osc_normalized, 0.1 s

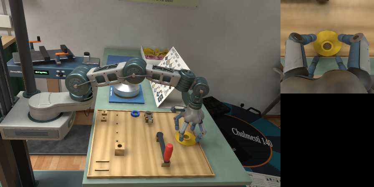R 746 -78 887, 0 0 -100, 70 71 0, 93, tips 0 -56 157, 55 0 158, 0 56 157, -56 0 158. Base. Camera 374 -851 1550, 13 86 -50, 99 -9 10

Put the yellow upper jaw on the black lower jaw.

[0.002, 0.003, -0.031, 0.000, 0.000, 0.000, -0.16, 0.000, 0.000, 0.000, 0.000, 0.000, 0.000, 0.000, 0.000, 0.000, 0.000, 0.000, 0.000, 0.000, 0.000, 0.000]
